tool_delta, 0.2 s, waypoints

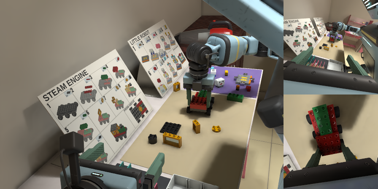R 177 526 880, 1 100 1, 93 0 -37, 62. L -55 311 358, 34 23 91, 94 0 -35, 110. Base. Camera 577, -5 47 88, 100 10 0

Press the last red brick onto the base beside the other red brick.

R501500502500500500510 L500498501500500500500 B500500500
